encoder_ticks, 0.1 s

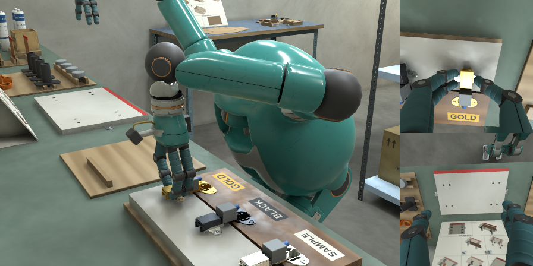R joints 28 147 13 60 -41 115 89, 422 -439 291, 0 0 -100, 0 100 0, 126, tips 0 -75 146, 12 74 147, -12 74 147. L joints 129 89 -78 97 -74 101 -52, 522 338 52, 0 2 -100, 0 -100 -2, 28, tips 0 22 144, 12 -23 146, -12 -23 146. Torso joints 301. Base. Camera 867 1034 447, -47 -81 -35, -86 51 -2
2366,3719,2194,2731,1584,3360,3065,126,0,-75,146,12,74,147,-12,74,147,3511,3057,1165,3148,1203,3196,1457,28,0,22,144,12,-23,146,-12,-23,146,301,0,0,2048

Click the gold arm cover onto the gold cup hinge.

2367,3719,2194,2732,1583,3360,3065,126,0,-75,146,12,74,147,-12,74,147,3560,3054,1141,3130,1218,3219,1451,49,0,33,145,12,-32,146,-12,-32,146,301,0,0,2048
